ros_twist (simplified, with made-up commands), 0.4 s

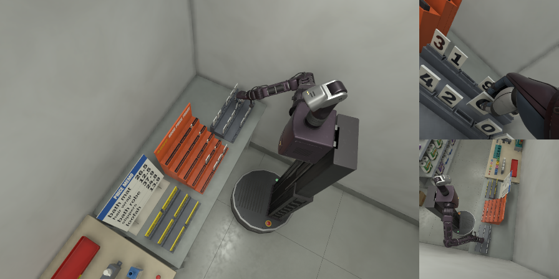R 389 -391 157, 14 -3 -99, 97 -19 14, 1, tips 13 32 105, 20 46 105, 6 46 106, -8 33 50, -18 33 45. Base. Camera 278 558 1483, 14 -42 -90, -95 -30 -1

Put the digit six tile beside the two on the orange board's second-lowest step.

twist: {linear: {x: 0.020, y: 0.128, z: 0.143}, angular: {x: 0.00, y: 0.00, z: 0.00}}
gripper: {position: 0.000}
thumb: {thumb_x: 0.000, thumb_y: 0.000, thumb_z: 0.000}
index: {index_x: 0.001, index_y: 0.003, index_z: 0.002}
middle: {middle_x: 0.000, middle_y: 0.000, middle_z: 0.000}
ring: {ring_x: 0.000, ring_y: 0.002, ring_z: -0.003}
little: {little_x: -0.001, little_y: 0.002, little_z: -0.002}
cmd_vel: {linear: {x: 0.000, y: 0.000}, angular: {z: 0.000}}
